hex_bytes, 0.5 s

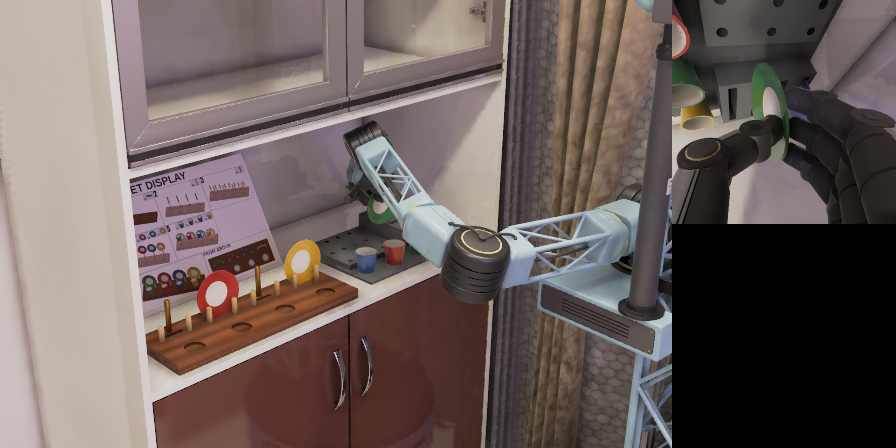R 89 803 2190, 11 70 71, -77 -39 50, 0, tips 0 -11 175, 30 7 177, 0 11 178, -30 8 177. Camera 970, 0 37 93, 100 1 0

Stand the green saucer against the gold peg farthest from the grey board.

C6374C3C97E67FB885FFF800800800800800800800800800800800800
